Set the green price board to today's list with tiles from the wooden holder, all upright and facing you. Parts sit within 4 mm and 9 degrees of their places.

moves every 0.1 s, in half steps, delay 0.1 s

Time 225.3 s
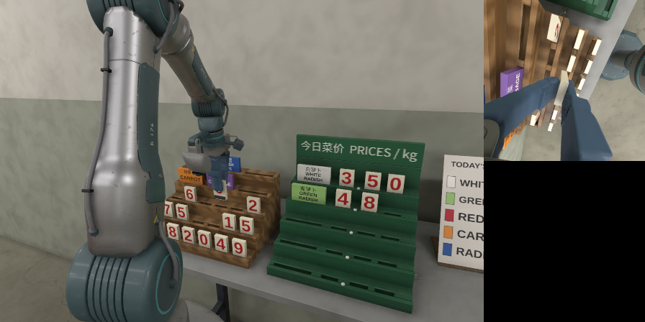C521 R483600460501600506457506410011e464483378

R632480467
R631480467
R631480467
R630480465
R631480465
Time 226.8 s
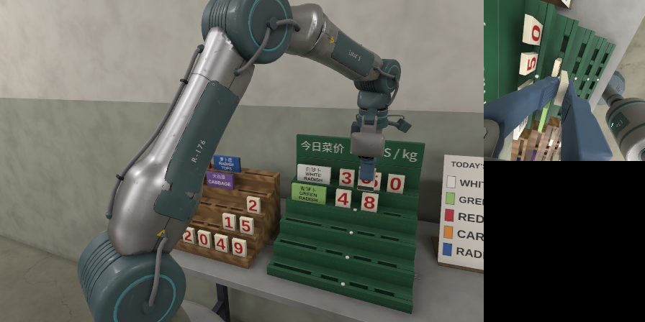C521 R581586436501600506457506410011e506497378

R576536484
R546558494
R520564500
R505554502
R500530500
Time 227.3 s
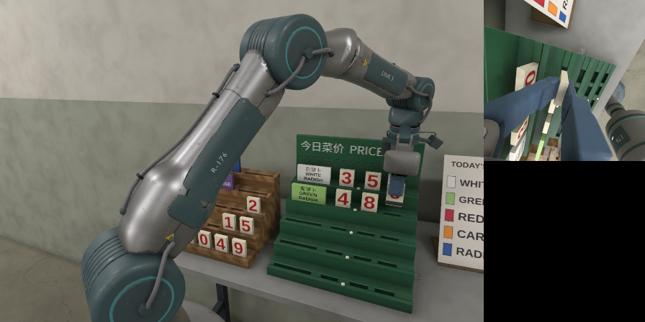C521 R593598434502600506457506410011e515504381

R497512499
hold
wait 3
R496498500
R494498501
R494496501
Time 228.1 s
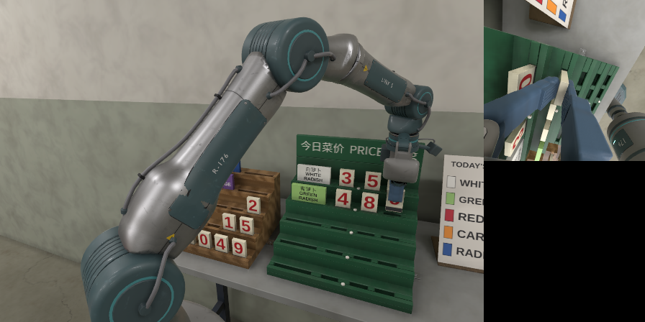C521 R593601434502600506457506410011e516505381

hold
hold
hold
R497506499
R497514499499500498500
R497522499
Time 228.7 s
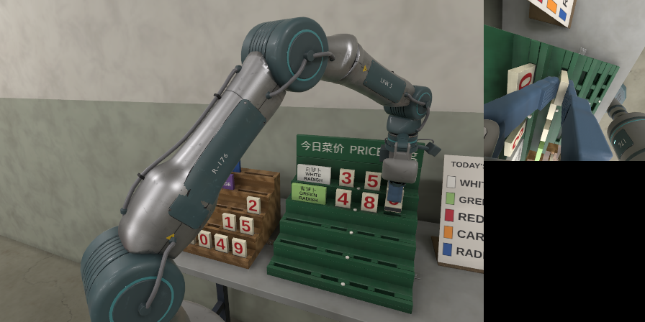C521 R593603434502600506457506410011e516506382

R498520501
R497518499
R497514499
hold
hold
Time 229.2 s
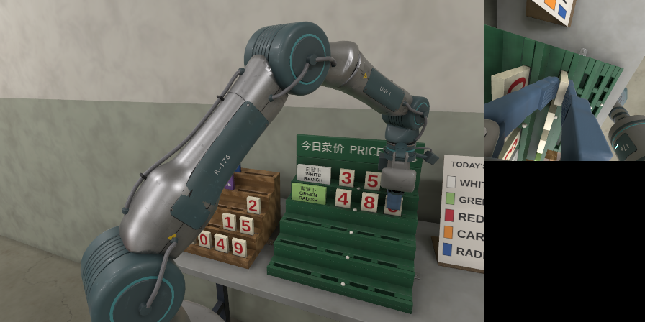C521 R593607435503600506457506410011e517507382

hold
R497498499500500500510
R497498499500500500509
hold
hold
R497492499
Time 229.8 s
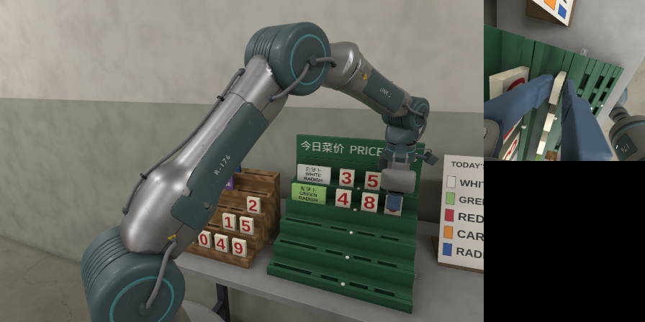C521 R593608435503600506457506410020e517507382

R496472497
R494446496
R487426500
R472420507
R442432527
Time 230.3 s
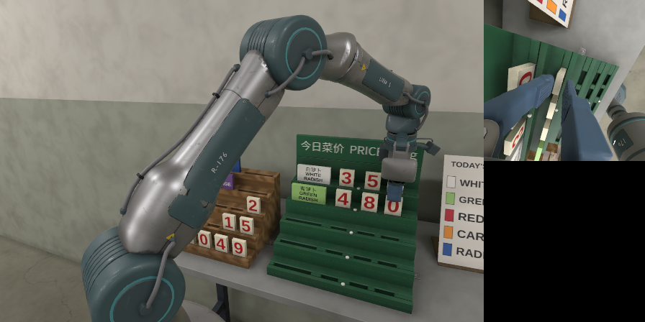C521 R591597434503600506457506410020e512502380

R413450545
R390470558
R382480564
R380488565
R380490568
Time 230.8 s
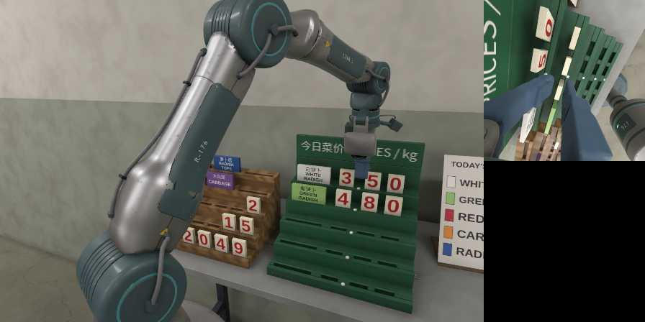C521 R571588446503600505457506410020e500495382

R379490566
R379488566
R379488566
R380488568
R380490568
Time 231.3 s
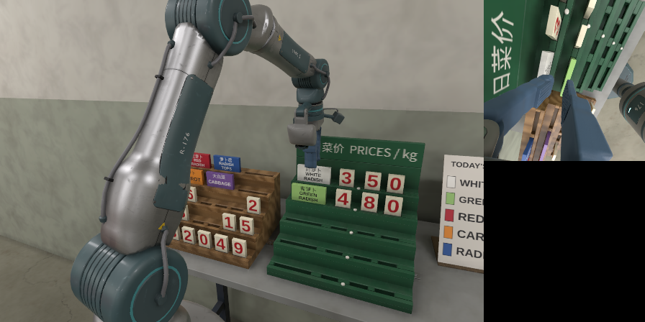C521 R541586463504600505457506410020e486491386

R379490566
R379490566
R381488565
R381488567
R381490567
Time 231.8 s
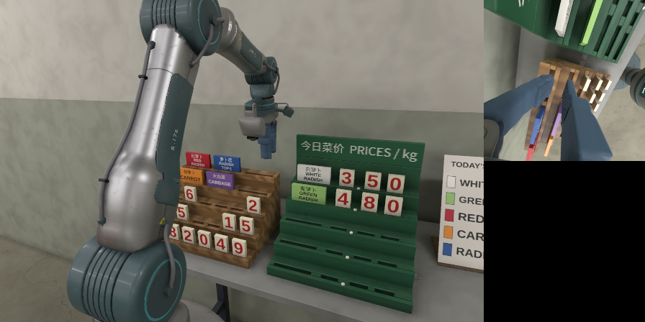C521 R508583482504600505457506410020e473491394

R381490567
R381490567
R380490565502500504500
R381490567
R383490566
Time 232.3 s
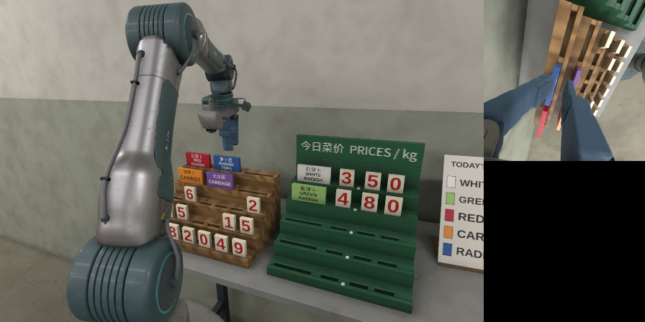C521 R478581499503600505457506410020e462497405

R386496563
R401508553
R425518542
R457526527
R484528512
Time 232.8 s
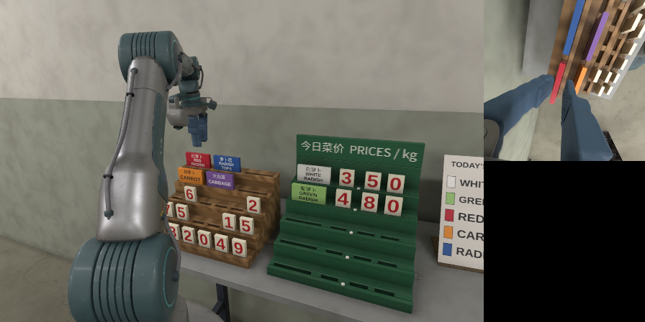C521 R454583513503600505457505410020e454506415

R498520501
hold
hold
hold
hold
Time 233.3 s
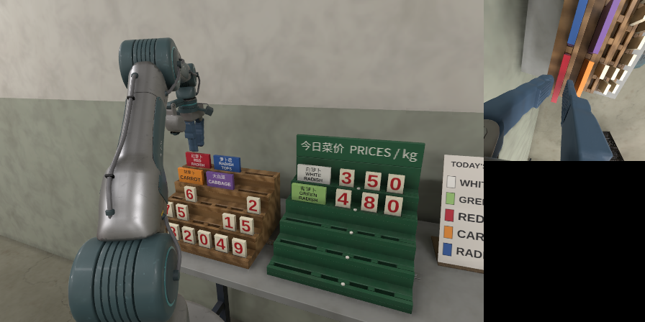C521 R452587514502600505457506410020e453508416

hold
hold
R505496496
R506496495
hold
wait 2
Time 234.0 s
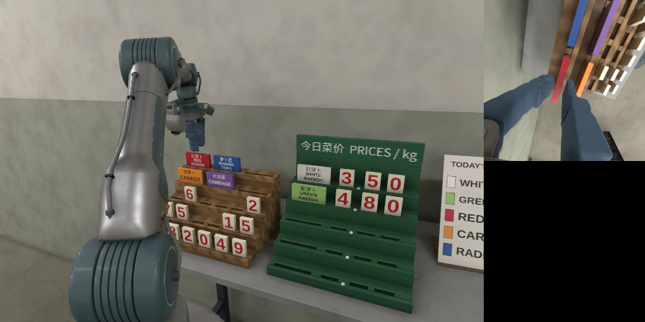C521 R453587514502600505457506410020e454508416

R499512498
R499528498
R502540499
R502540499
R502532499
R502522499
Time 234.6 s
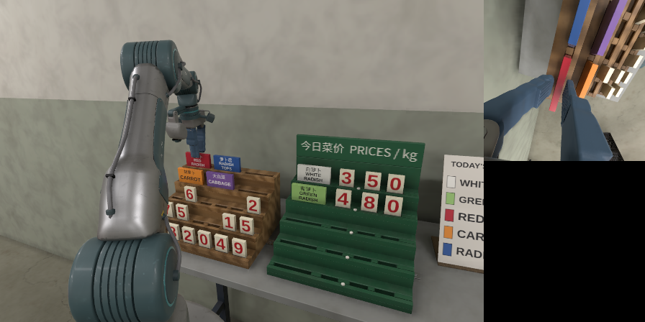C521 R453594515502600505457506410020e454509418

R502510499
hold
hold
hold
hold
R501496497502500499480
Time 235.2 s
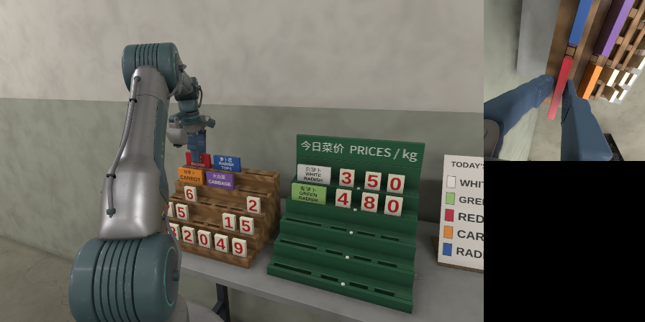C521 R453598515502600505457506410020e454510419

hold
hold
hold
R500494496
R500470496
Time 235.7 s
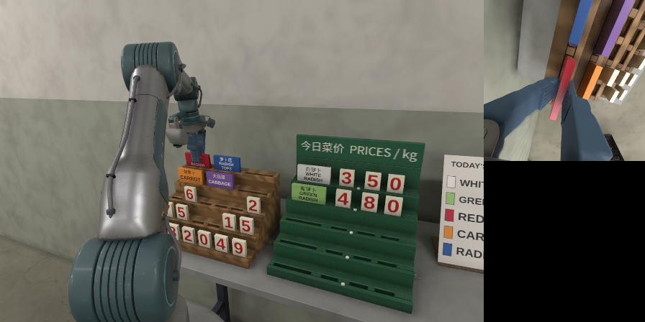C521 R453598515503600506457506410011e453510418

R501442493
R503416488
R509406482
R528420467
R554446450
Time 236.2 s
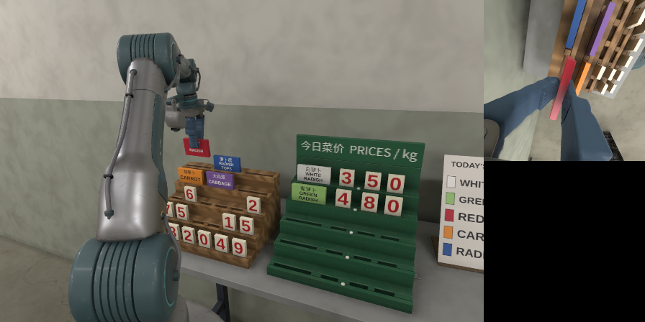C521 R455580512503600506457507410011e454504412

R581482428
R598502416
R607518408
R608520409
R608522409
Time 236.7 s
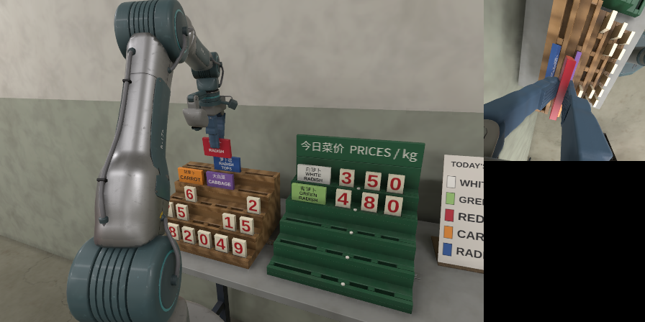C521 R476580494502600507457507410011e462493399

R608522409
R607522408
R607522408
R608522409
R608524409
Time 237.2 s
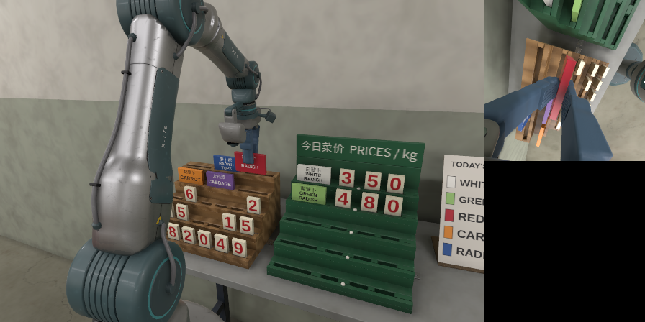C521 R503586472502600507457507410011e470486385

R608524409
R606526410
R600536417
R588550430
R562568453
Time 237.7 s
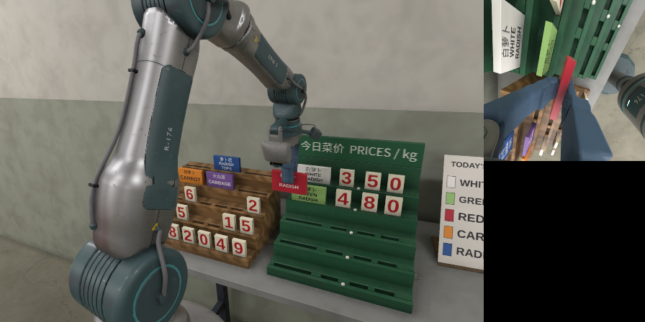C521 R529594450502600507457507410011e479485377

R536580474
R514570493
R504550498
R498522501
hold
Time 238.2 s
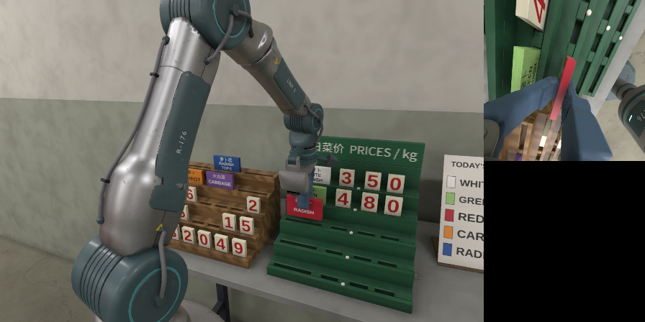C521 R536611445502600506457506410011e487489381

hold
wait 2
R496498500
R494498501
hold
hold
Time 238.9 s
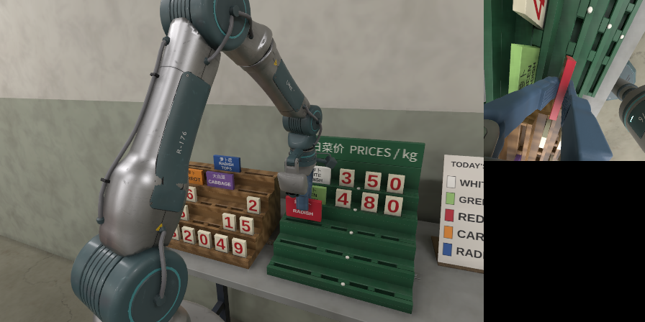C521 R536611446502600506457507410011e487489382

hold
R499506498
R499516498500498500500
R499522498
R497522499
R497518499
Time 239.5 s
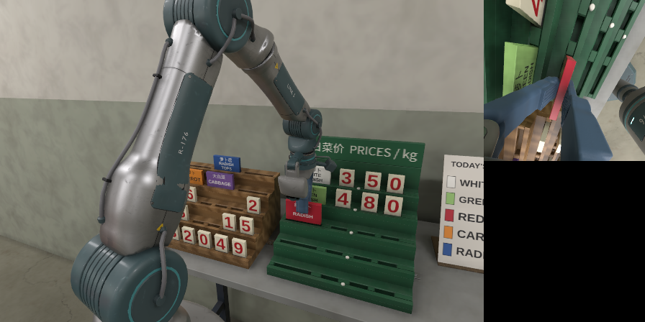C521 R536614446502600506458506410011e488490383

R497514499
R499508498
hold
hold
R497498499
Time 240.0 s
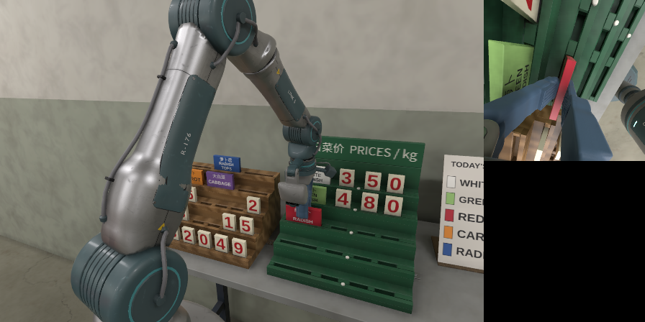C521 R536618446502600506458507410011e489491384

hold
R497498499500500500510
R497498499500500500509
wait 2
R499484498
R498460496
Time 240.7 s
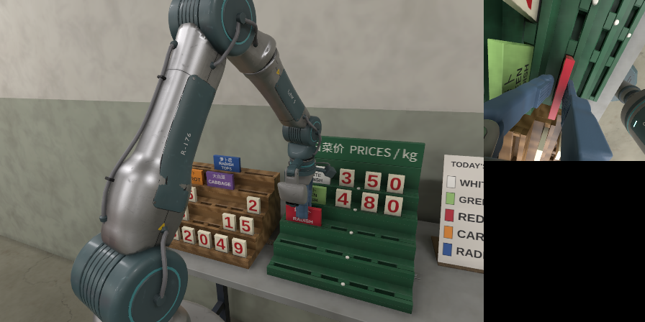C521 R536618446502600506458506410020e489491385

R490438498
R476430500
R447440509
R413462521
R385484533
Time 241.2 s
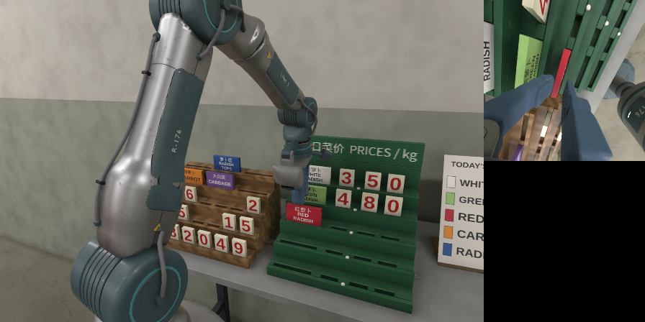C521 R531605446503600506458507410020e482487379

R372502538
R366510540
R366512538
R366512538
R366512538
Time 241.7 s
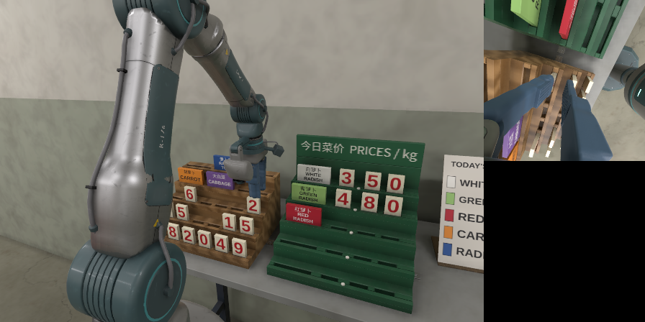C521 R500605456503600506458507410020e470484380

R366512540
R366512540
R366514538
R366514538
R376518538
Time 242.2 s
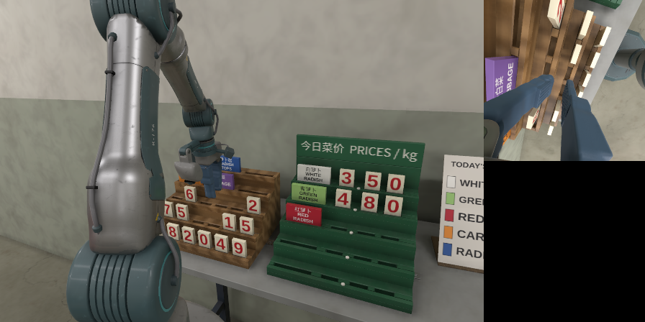C521 R464609467504600505458506410020e456487388

R390526534
R417532525
R449534515
R478526506
hold
